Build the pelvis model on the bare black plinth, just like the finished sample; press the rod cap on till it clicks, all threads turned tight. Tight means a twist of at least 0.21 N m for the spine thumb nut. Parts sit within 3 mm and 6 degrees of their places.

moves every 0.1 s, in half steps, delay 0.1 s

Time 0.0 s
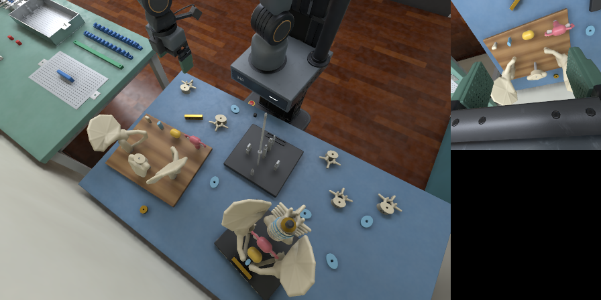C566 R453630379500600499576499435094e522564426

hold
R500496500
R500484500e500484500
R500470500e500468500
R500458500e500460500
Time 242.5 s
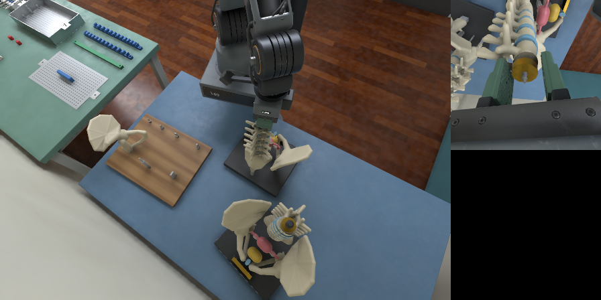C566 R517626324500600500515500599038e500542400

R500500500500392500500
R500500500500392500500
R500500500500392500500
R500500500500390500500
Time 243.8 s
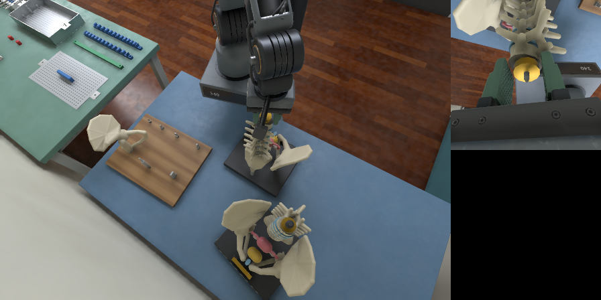C566 R517626325500600500401500510038e500542400

hold
hold
hold
R501500499500508500500
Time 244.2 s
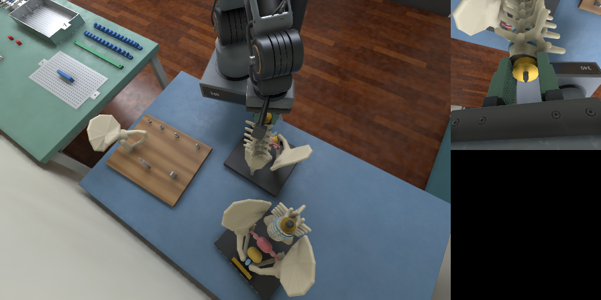C566 R517626325500600500401500511029e500542400

R501500499500546500500
R501500499499586499500
R501500499499604499500
R501500499499610499500
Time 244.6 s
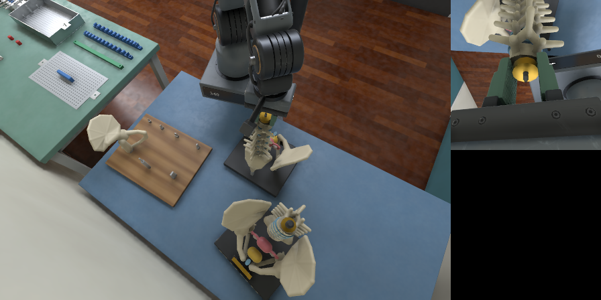C566 R517626325500600500409500542029e500542400

R500500500500610500500
R500500500500608500500
R500500500499608499500
R500500500497610500500
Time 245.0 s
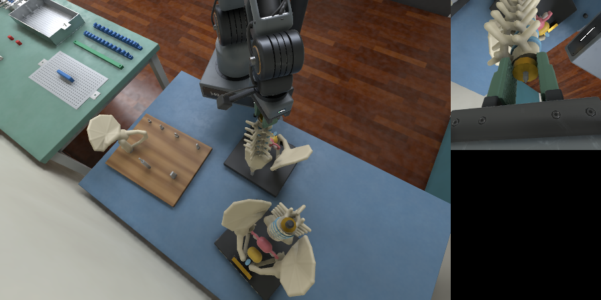C566 R517626324500600501469500595029e500542400

R499500501499608501500
R499500501500608500500
R500500503500610500500
R500500503499610501500
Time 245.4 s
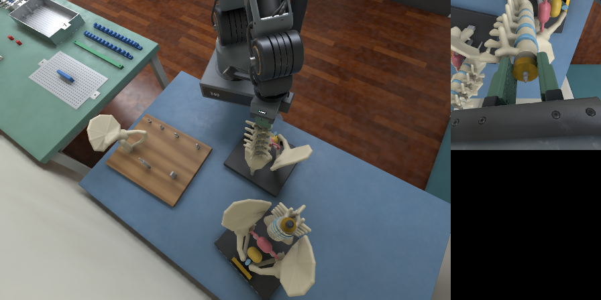C566 R517626324500600500549500587029e500542400

R500500503499608501500
R500500503499610501500
R502500504500608500500
R502500504500610500500
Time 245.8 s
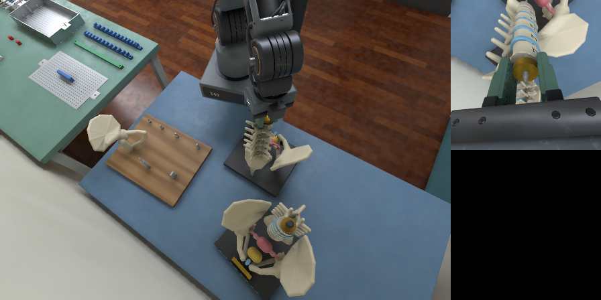C566 R517626324500600500599500514029e500542400

R502500504499610501500
R502500504499610501500
R503500503500608500500
R503500503499610499500
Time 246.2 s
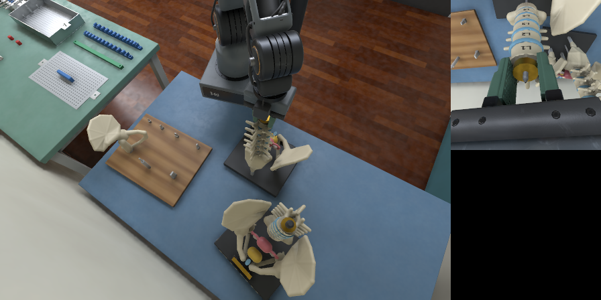C566 R516626324500600500578500437029e500542400

R503500503499612499500
R503500503499602499500
R503500503500564500500
R504500501500524500500
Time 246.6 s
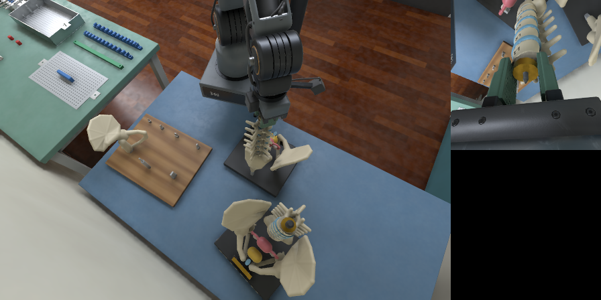C566 R516626324500600500519500402029e500542400

hold
hold
R504500501500540500500
R504500501499574499500
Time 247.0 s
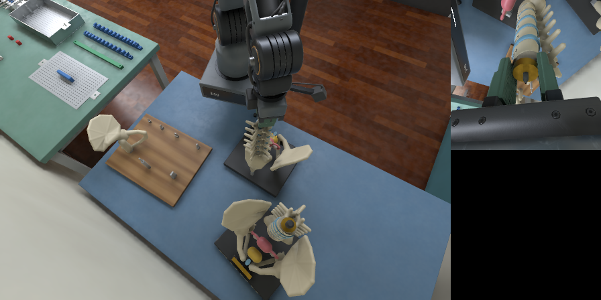C566 R516626324500600500509500400029e500542400

R504500501499556499500
R504498501500522500500
hold
hold
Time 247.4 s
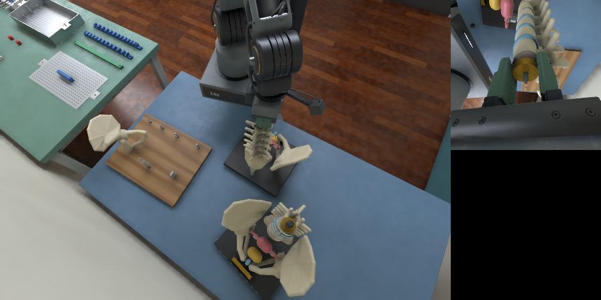C566 R516626324500600500473500404029e500542400

R504498501499542499500
R504498501499576499500
R504498501499556499500
hold
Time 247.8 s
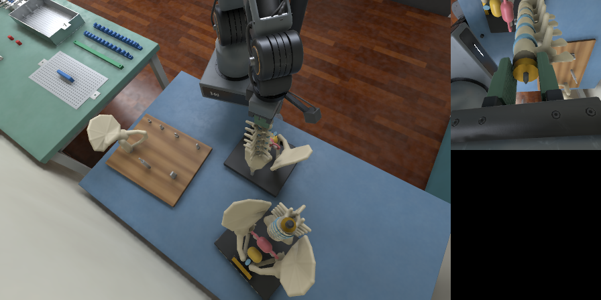C566 R517626324500600500447500415029e500542400

R500498503
hold
R500498503500508500500
R500498503500542500500
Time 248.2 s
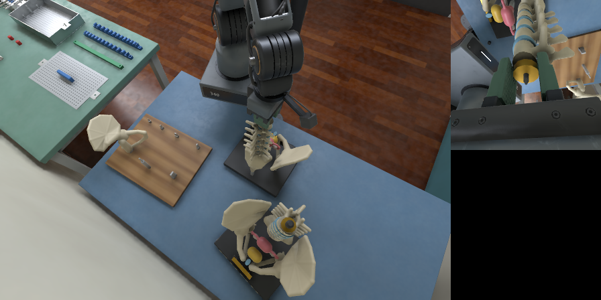C566 R517626324500600500440500420029e500542400

R500498503500572500500
R500500503500554500500
R500500503500520500500
hold
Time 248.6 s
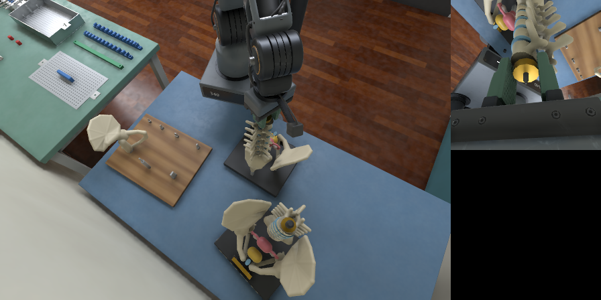C566 R517626324500600500416500445029e500542400

R501500501
R501500501500502500510
hold
hold
hold
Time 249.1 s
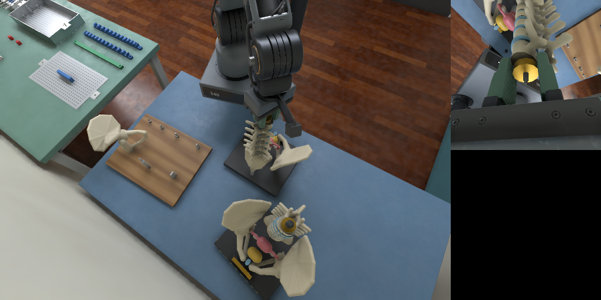C566 R517626324500600500416500446029e500542400

hold
hold
R500496500
R500478500
